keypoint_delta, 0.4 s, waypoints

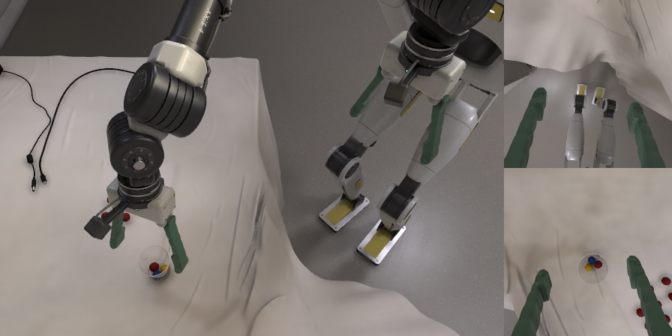R -189 695 302, -9 97 -23, -93 0 35, 117. L 231 517 437, 0 100 0, -70 0 72, 124. Camera 827, 0 82 57, 100 0 0

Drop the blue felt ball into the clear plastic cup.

R513442527507499497494500502 L500500500
